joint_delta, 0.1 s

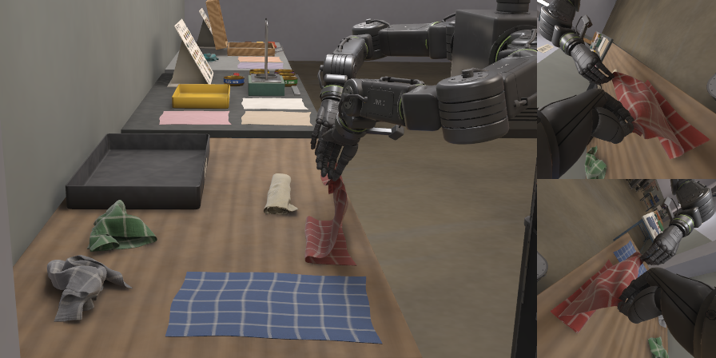R joints 83 59 -97 131 78 -43 -22, 398 -97 170, 26 0 -97, 0 100 0, 0, tips 14 37 102, 18 48 105, 3 47 105, -11 43 102, -23 45 92. L joints 81 58 -93 130 76 -45 -20, 401 89 170, 27 0 -96, 0 100 0, 0, tips 12 -39 102, 17 -48 105, 3 -45 103, -11 -43 102, -23 -45 92. Torso joints 810. Base. Camera 590 1518 570, -4 -96 -27, -100 3 1

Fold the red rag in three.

R501505501511492498509500t500511495i500491497m500496498r500500500l500500500 L501505501512493498509500t502489495i500511496m500500500r500500500 B502500500
